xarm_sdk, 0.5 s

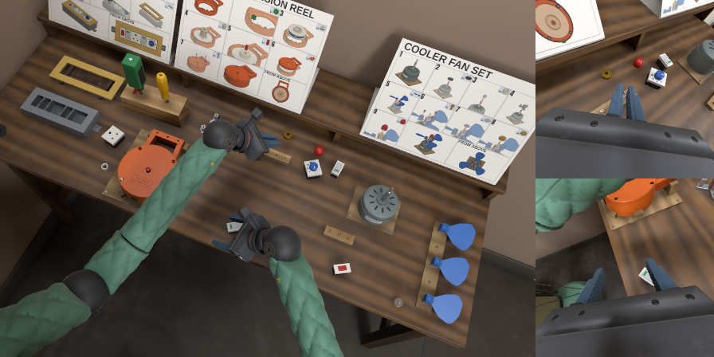R 670 -25 101, 7 72 -69, 99 -11 -1, 72. L 975 -29 100, 59 -53 -61, -66 -75 0, 8. Base. Camera 350 -185 1201, 42 10 -90, 41 -91 9
right.set_servo_cartesian([670.3, -25.1, 100.9, -179.5, -46.5, 83.5])
right.set_gripper_position(554)
left.set_servo_cartesian([975.3, -28.6, 99.6, 179.8, -52.3, -41.4])
left.set_gripper_position(60)
base.move(0.0, 0.0, 0.0)

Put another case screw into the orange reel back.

right.set_servo_cartesian([670.1, -24.2, 101.2, -179.6, -46.4, 83.5])
left.set_servo_cartesian([920.3, 78.1, 114.0, 179.4, -52.4, -37.3])
left.set_gripper_position(0)
base.move(-0.1, 0.0, 0.0)
